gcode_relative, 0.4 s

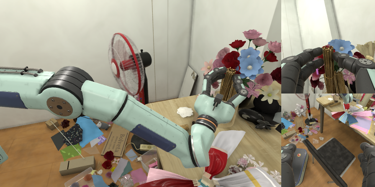R 528 -74 1031, 3 75 -66, 100 2 7, 152, tips 0 -92 177, 15 90 178, -15 90 178. L 702 794 1022, 4 93 36, 99 1 -14, 20, tips 0 21 176, 15 -22 178, -15 -21 178. Camera 786 193 1346, -50 66 -56, 83 56 -8

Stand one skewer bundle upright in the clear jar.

T2 G91 G1 X2.2 Y10.0 Z-20.0 A-2.6 B0.7 C-0.6 S5.5
